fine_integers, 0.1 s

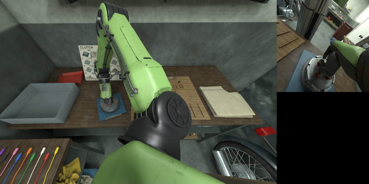R 390 -305 95, -2 4 -100, -51 86 4, 5, tips 18 33 106, 18 61 108, 7 43 74, -10 40 66. Base. Head -66 52. Camera 81 -69 635, 25 -56 -79, -91 -41 0
38952,-30480,9540,8358,-30192,-634,457,1784,3281,10602,1789,6127,10811,660,4348,7381,-973,3999,6607,0,0,0,-11527,9089

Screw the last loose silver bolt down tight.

38971,-30474,9528,8512,-30148,-637,427,1788,3234,10647,1854,6115,10815,657,4335,7355,-973,4006,6553,0,0,-4,-11523,9089
